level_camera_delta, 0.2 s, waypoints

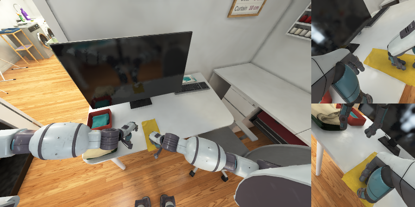R -2 777 293, 2 100 -2, -59 3 80, 20, tips 22 38 153, 30 78 154, 6 78 154. L -163 690 321, 1 100 4, -26 5 -96, 75, tips 21 -10 153, 30 -106 155, 6 -106 155. Base. Head -5 48. Camera 1073, 0 74 67, 100 0 0

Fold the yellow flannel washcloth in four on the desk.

R503502489499500499501t500500500i500499500m500500500 L500501500500500500501t500500500i500500500m500500500 B500500500
